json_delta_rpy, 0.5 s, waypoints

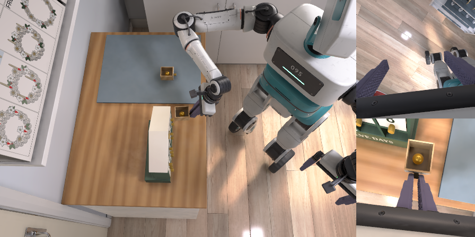R 442 -208 932, 29 -24 -93, -62 -78 1, 11. L 377 315 1184, 0 0 -100, 0 -100 0, 128. Base. Camera 801 175 2126, -23 -31 -92, -76 65 -3

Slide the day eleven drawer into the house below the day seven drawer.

{"right": {"position": {"x": 60.6, "y": 87.3, "z": -10.9}, "rotation": {"roll": -0.1, "pitch": -0.4, "yaw": 1.5}, "grip": 0.00}, "left": {"position": {"x": -0.2, "y": 0.0, "z": 0.0}, "rotation": {"roll": -0.1, "pitch": 0.0, "yaw": 0.0}}}
